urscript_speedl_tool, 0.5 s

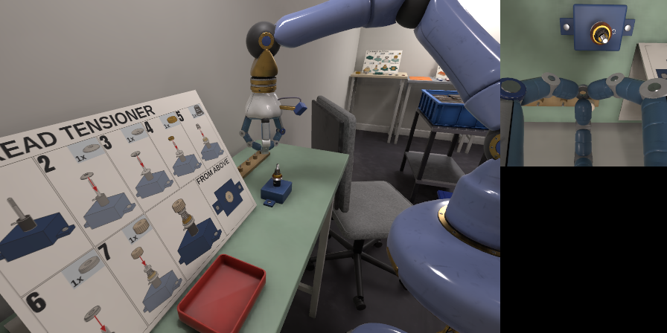R 31 248 600, 1 100 -1, -83 0 -55, 12, tips 0 -15 132, 12 7 132, -13 7 132. Base. Camera 357, -1 44 90, 100 1 0

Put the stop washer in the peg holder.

speedl(in_tool([-0.178, 0.016, 0.089, 0.00, 0.00, 0.00]), a=5)
rq_move(255)
set_thumb([0.000, 0.000, 0.000])
set_index([0.000, 0.000, 0.000])
set_middle([0.000, 0.000, 0.000])
set_base([0.000, 0.000, 0.000])
